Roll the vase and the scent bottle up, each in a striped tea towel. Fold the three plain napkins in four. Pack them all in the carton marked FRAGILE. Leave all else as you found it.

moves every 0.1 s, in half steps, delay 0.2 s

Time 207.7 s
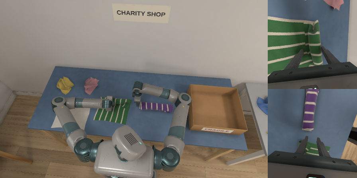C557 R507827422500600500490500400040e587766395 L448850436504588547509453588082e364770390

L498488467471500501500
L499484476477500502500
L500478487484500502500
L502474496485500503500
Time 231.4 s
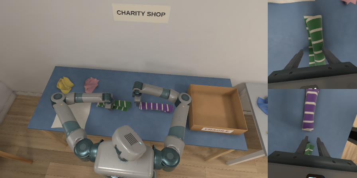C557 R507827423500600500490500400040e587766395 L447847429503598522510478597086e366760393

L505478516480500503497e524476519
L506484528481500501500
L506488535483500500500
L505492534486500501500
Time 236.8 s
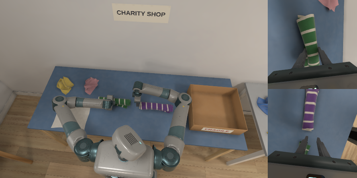C557 R507827422500600500490500400040e587766395 L448850442505581558508442581049e365769391

L500498500512500499500
hold
hold
L502498499
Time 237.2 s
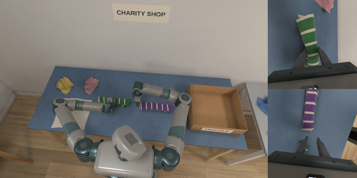C557 R507827422500600500490500400040e587766395 L448850443506575566507433574049e364774389

hold
L502498499500500500510
L500498497500500500503
L501498494500500500504
L500498490493500500500
L499498486484500502512
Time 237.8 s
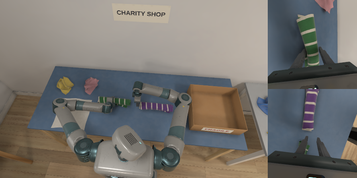C557 R507827422500600500490500400040e587766395 L448850443506575566507433574052e364774389

L499496478477500502500e504466512
L499496471471500504523
L498496464465500503500
L499494461462500503508
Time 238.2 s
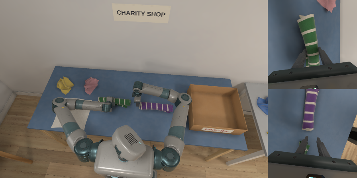C557 R507827422500600500490500400040e587766395 L448850440506581559508441580070e364769390

L497492460464500505500
L499492461465500503504
L499494461468500504500
L499492466470500503500
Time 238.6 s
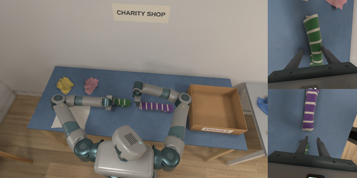C557 R507827422500600500490500400040e587766395 L447849434504592539509460591088e365763392

L499490476475500503500
L500486487481500501500
L501474494484500502500
L500464497482500503496
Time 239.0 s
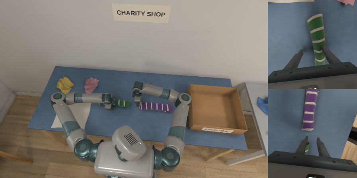C557 R507827422500600500490500400040e587766395 L447848429502597524510476597087e366760393

L499462506480498503500
L498464514480496503500
L496468525481496501500
L494472529483496500496
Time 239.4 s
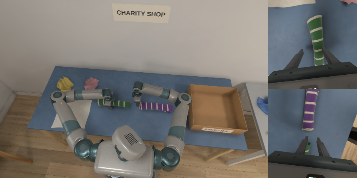C557 R507827422500600501490500400040e587766395 L447842429501599512509488599083e368756395

L496480528486496501500e521484515
L495484524490498500500
L498492514494498502500
hold
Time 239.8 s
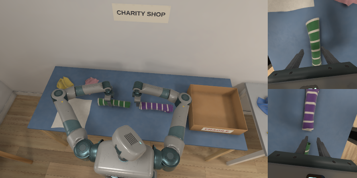C557 R507827423500600500490500400040e587766395 L446838434501600502507498600079e370753396

hold
hold
L494490499502496499500
L486482498502490499500
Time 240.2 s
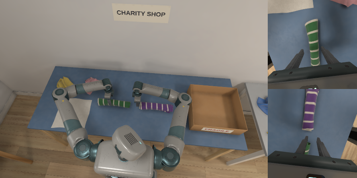C557 R507827422500600500490500400040e587766395 L445837436500600499506501600079e371752397

L476470498501480502500
L469462498501474502496
L463454500500468500500
L457450499500466500500
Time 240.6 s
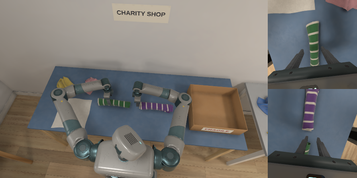C557 R507827422500600500490500400040e587766395 L443835436500600500500500600079e369751396

L456448500500464500500
L456448500500464500497
L457448499498464501500
L457448499498464501500
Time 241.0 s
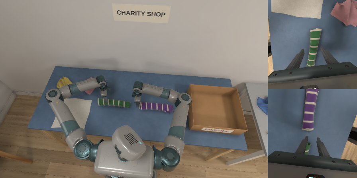C557 R507827422500600500490500400040e587766395 L434825437500600501477499597072e362747390

L456448500500464503500
L456448500501464502497e479474478
L456446500501464502500
L457446499500464500500
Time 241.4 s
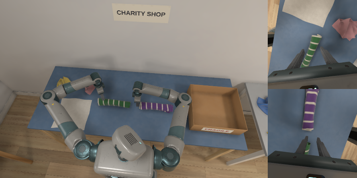C557 R507827422500600500490500400040e587766395 L427817437500600500458500591072e358744387

L456448498500464500500
L457448499500464500496
L457448499498464501500
L457446499498464501500
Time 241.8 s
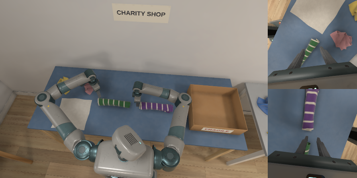C557 R507827422500600500490500400040e587766395 L418807437500600501436500577065e352739381

L457448499498464501500
L456448500501464502497
L456448500501464502500
L457448499501464502500
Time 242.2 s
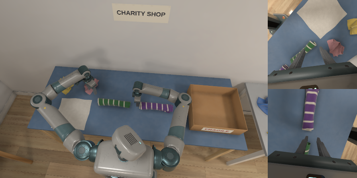C557 R507827423500600500490500400040e587766395 L411799437500600500422500562065e350737378

L460450500500466500500e491480484
L464454499500468500500
L470462500500474500500
L478472497500482503497
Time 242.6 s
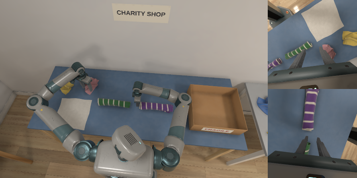C557 R507827422500600500490500400040e587766395 L401789438500600500409500541062e347733373

L488482497500490503500
hold
L502496499500498500500
hold
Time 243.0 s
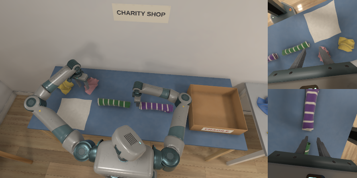C557 R507827422500600500490500400040e587766395 L397784438499600500405499531059e346732372

hold
L502498496
hold
hold
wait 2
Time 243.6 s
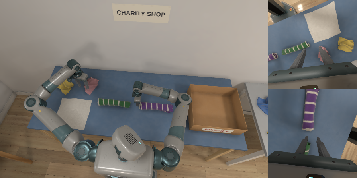C557 R507827422500600500490500400040e587766395 L397784438499600500405499530059e346732372

hold
B499504500
B498510500
B497517500
B496524500
B495531501
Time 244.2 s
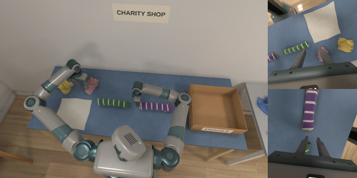C557 R504827422500600500490500400040e583766394 L395784438499600500405499530059e342732371

B494537501
B492542500
B491547500
B491552501
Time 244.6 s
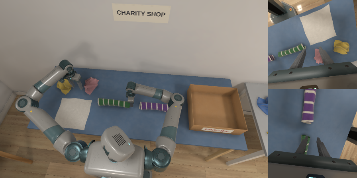C557 R489827421500600500490500400040e567766393 L380784437499600500405499530059e326732370

B490557501
B489561501
B489564501
B488566501
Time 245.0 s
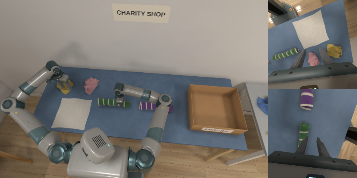C557 R465827419500600500490500400040e542766391 L356784435499600500405499530059e301732368

B488567501
B488568501
B488568501
B488567501
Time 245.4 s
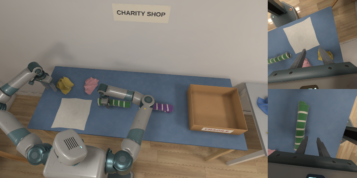C557 R435827417500600500491500400040e511766390 L325784432499600500404499530059e271732365

B488566501
B488564501
B489561500
B490558500
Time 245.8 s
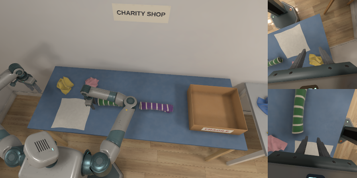C557 R408827415500600500491500400040e489766388 L299784430499600500404499529059e248732363

B491554501
B491549501
B492543501
B493537500
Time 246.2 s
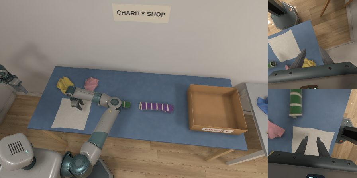C557 R379827413500600500491500400040e457766385 L270784427499600500404499529059e217732360

B495531500
B496525500
B497518501
B498511500
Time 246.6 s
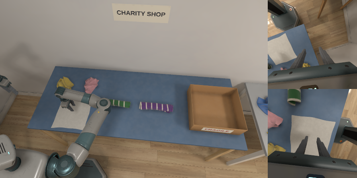C557 R363827411500600501491501400040e443766384 L254784425499600500404499529059e203731359

B499505500
hold
hold
hold
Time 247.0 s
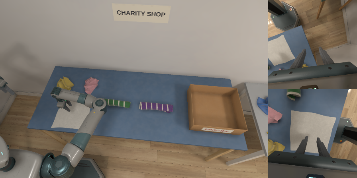C557 R359827411500600500491500400040e440766384 L250784425499600500404499529059e199731358

hold
hold
hold
hold
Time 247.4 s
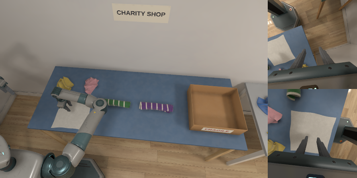C557 R359827411500600500491500400040e440766384 L250784425499600500404499529059e199732358

hold
R505500496 L512504496500504500500
R508502497 L521512495500510500497
R513504498 L537522493500518500500
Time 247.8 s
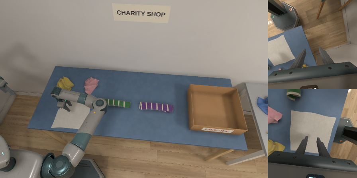C557 R359827411500600500491500400040e440766384 L250784425499600500404499529059e199732358

R516504498 L551530492500526500500
R520506497 L561536492500530500500
R523506498 L567542490500534500497
R523506498 L567544490502534499500
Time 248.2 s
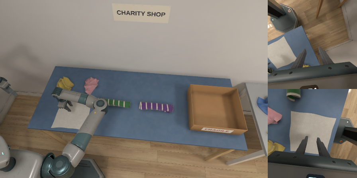C557 R361828411500600500491500400040e441767383 L255788424499600500408499538056e201733360

R523506498 L569544489502534499500
R522506496 L569542489500534500500e532510536
R523508498500500500497 L569542489500534500496e536506538
R523508498 L569542489500536500500
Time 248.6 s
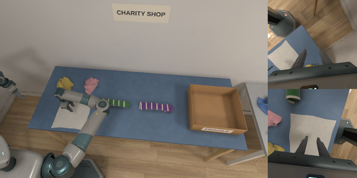C557 R365829411500600500491500400040e445768381 L269797423499600500419499559053e206736367

R523508498 L567544490499536498500
R523506498 L567544490499534498500
R523506498 L569544489500534497497
R523506498500502500500 L569544489502534499500
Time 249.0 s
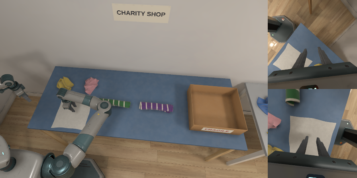C557 R369831411500600500491500400037e449768380 L281806421499600500435500576049e212738374

R522508496 L569544489502534499500
R522508496 L567542490500534500500
R523508498 L567542490500534500496e551520539
R522506499 L567544490500536500500e553520538
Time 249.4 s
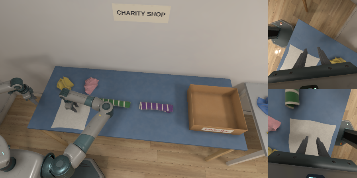C557 R373833411500600500491500400037e452769378 L293814420500600500452500588046e220742380

R520506497 L567544490502536499500e551520535
R520506497 L567544490502534499500
R523506498 L567544490499534498496
R523506498 L567544490499534498500
